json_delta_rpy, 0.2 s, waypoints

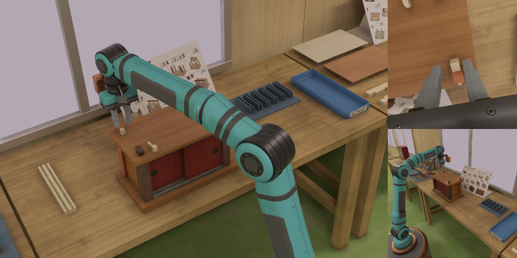R 701 325 1070, 0 0 -100, -16 99 0, 30. Base. Camera -668 596 2042, 75 -28 -59, -38 -92 -5

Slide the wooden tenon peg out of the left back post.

{"arm": {"position": {"x": 4.9, "y": 2.9, "z": -1.7}, "rotation": {"roll": 0.1, "pitch": -0.2, "yaw": 0.0}}, "base": {"forward": -0.1, "left": 0.1, "turn_left": 0.0}}
